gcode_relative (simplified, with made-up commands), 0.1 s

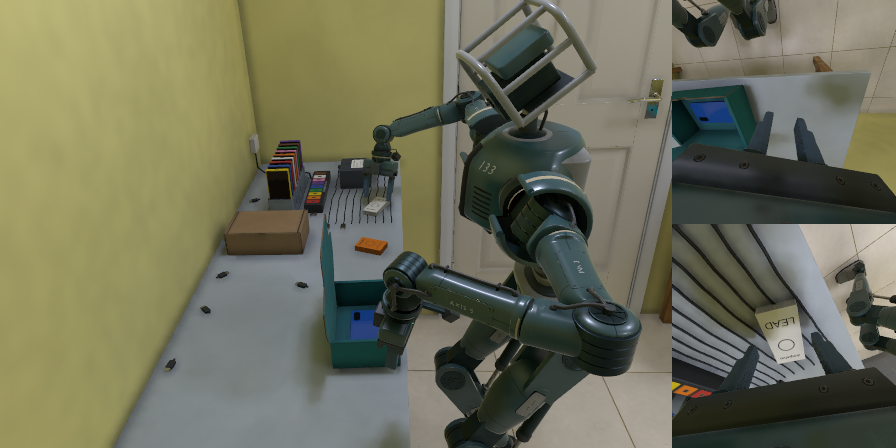R 348 -565 44, 14 28 -95, -89 45 0, 74. L 336 348 152, 10 -18 -98, 35 93 -13, 30. Base. Camera 364 1158 874, 7 -88 -48, -100 -4 -7

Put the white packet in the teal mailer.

T1 G91 G1 X2.3 Y3.8 Z-6.6 A0.0 B0.0 C0.0 S70.6
